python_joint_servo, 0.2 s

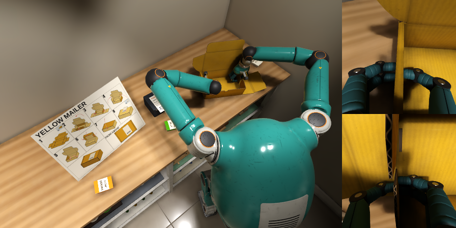R joints 125 60 -91 98 95 -76 -27, 560 -131 4, 11 0 -99, -3 100 0, 0, tips 0 -10 127, 12 5 130, -12 5 129. L joints 131 59 -102 129 -131 75 19, 536 93 19, 66 -1 -75, -2 -100 0, 6, tips 0 12 125, 12 -11 129, -12 -11 129. Torso joints 326. Base. Camera -214 411 976, 52 -9 -85, -17 -98 0
right.servo_j([2.179, 1.055, -1.586, 1.718, 1.653, -1.322, -0.471])
right.gripper.move(0.000)
right.move_thumb(0.000, -0.010, 0.127)
right.move_index(0.012, 0.005, 0.130)
right.move_middle(-0.012, 0.005, 0.129)
left.servo_j([2.286, 1.035, -1.782, 2.259, -2.284, 1.314, 0.332])
left.gripper.move(0.006)
left.move_thumb(0.000, 0.012, 0.125)
left.move_index(0.012, -0.011, 0.129)
left.move_middle(-0.012, -0.011, 0.129)
torso.move(0.326)
base.move(0.000, 0.000, 0.000)

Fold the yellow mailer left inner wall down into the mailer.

right.servo_j([2.166, 1.048, -1.594, 1.711, 1.649, -1.315, -0.476])
right.move_thumb(0.000, 0.006, 0.117)
right.move_index(0.012, -0.009, 0.121)
right.move_middle(-0.012, -0.008, 0.121)
left.servo_j([2.255, 1.002, -1.807, 2.243, -2.337, 1.324, 0.361])
left.gripper.move(0.005)
left.move_thumb(0.000, 0.013, 0.125)
torso.move(0.325)
